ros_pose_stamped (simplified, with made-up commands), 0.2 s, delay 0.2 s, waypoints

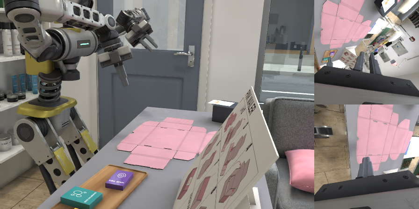R 361 -196 202, 34 4 -94, 90 28 34, 0. L 395 51 314, 74 -41 -54, 67 37 64, 17. Base. Camera 705 -1183 392, -22 94 -25, 97 23 3
right_pose: {position: {x: 0.3611, y: -0.1958, z: 0.2024}, orientation: {x: 0.590, y: 0.789, z: 0.120, w: 0.126}}
right_gripper: {position: 0.0000}
left_pose: {position: {x: 0.3949, y: 0.0512, z: 0.3143}, orientation: {x: 0.555, y: 0.679, z: 0.087, w: 0.472}}
left_gripper: {position: 0.0170}
base: {forward: 0.0000, left: 0.0000, turn_left: 0.000}

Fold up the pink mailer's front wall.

right_pose: {position: {x: 0.3565, y: -0.2133, z: 0.1627}, orientation: {x: 0.707, y: 0.676, z: 0.144, w: 0.152}}
left_pose: {position: {x: 0.4237, y: 0.0186, z: 0.3075}, orientation: {x: 0.703, y: 0.370, z: 0.108, w: 0.598}}
left_gripper: {position: 0.0000}
